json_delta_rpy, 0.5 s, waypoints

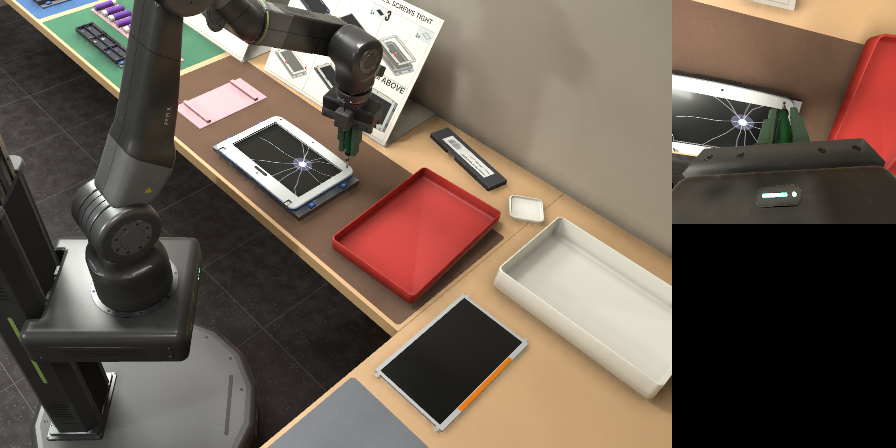R 481 239 82, 0 2 -100, 85 -53 -1, 17. Base. Camera 370 -765 900, 7 69 -72, 100 -4 5

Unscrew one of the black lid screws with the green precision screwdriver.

{"arm": {"position": {"x": -0.9, "y": -0.4, "z": -5.3}, "rotation": {"roll": -0.1, "pitch": -0.4, "yaw": 68.1}, "grip": 0.07}}
